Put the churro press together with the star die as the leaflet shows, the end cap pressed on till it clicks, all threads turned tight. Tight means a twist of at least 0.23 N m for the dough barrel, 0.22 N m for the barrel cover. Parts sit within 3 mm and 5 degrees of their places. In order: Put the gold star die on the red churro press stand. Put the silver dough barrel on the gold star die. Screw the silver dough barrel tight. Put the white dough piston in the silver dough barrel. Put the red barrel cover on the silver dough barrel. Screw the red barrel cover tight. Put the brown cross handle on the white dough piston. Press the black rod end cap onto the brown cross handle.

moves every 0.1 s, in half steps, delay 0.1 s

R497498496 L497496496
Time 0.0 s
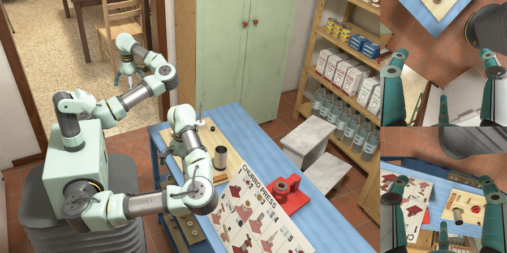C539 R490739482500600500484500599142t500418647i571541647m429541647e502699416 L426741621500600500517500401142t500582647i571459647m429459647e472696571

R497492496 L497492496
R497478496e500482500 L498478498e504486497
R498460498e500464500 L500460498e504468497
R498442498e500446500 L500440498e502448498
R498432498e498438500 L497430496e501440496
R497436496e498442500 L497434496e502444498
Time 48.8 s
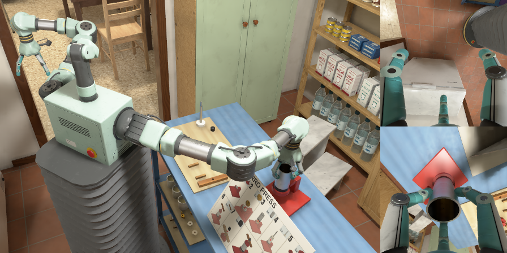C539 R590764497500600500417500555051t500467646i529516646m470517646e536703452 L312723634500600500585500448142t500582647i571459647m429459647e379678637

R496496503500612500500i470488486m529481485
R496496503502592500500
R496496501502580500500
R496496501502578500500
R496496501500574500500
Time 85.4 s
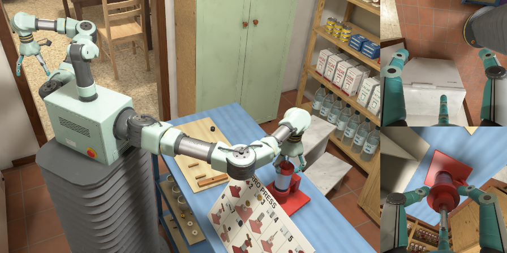C539 R590755498500600500585500552061t500461646i534519646m468519646e536703453 L312723634500600500585500448142t500582647i571459647m429459647e379678637

hold
hold
hold
R494496499
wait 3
Rt500509498i487493497m511491497
R496496499500496500500t500503499i496497499m504497499
R496496499500478500500t500499500i501500500m499500500
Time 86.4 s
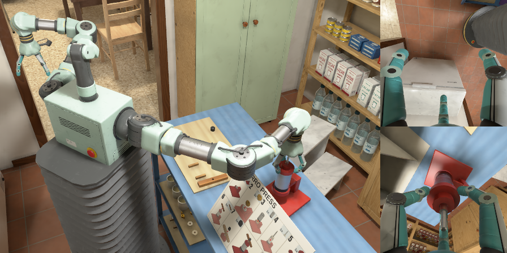C539 R590755498500600500585500552061t500461646i534519646m467519646e536703453 L312723634500600500585500448142t500582647i571459647m429459647e379678637

R496496499500452500500t500498500i502501500m499501500
R496496499500418500500t500497500i503501500m498502500
R496496499500390500500t500495500i504502500m497502500
R496496501500372500500t500497500m498502500
R498496500500364500500t500498500m497502500
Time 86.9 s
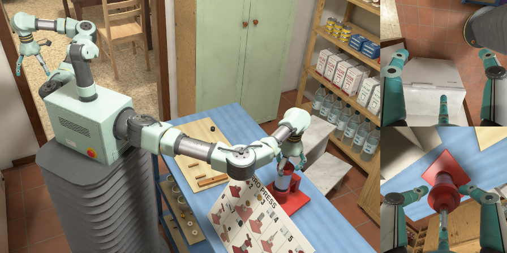C539 R590755498500600500559500581068t500458646i537521646m464521647e536703453 L312723634500600500585500448142t500582647i571459647m429459647e379678637

R498496500500360498500
R498496498500360498500
R496498499500360498500t500499501
R496496499500360500500
R496496499500360500500
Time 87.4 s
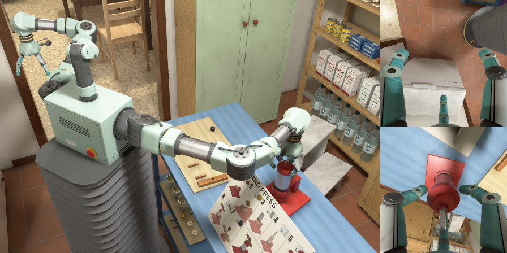C539 R590755498500600500455500590073t500455646i539522646m461523647e536703453 L312723634500600500585500448142t500582647i571459647m429459647e379678637

R498496498500362500500
R498498498500362500500
R498498498500360500500
R496496501500360500500
R496496501502360498500
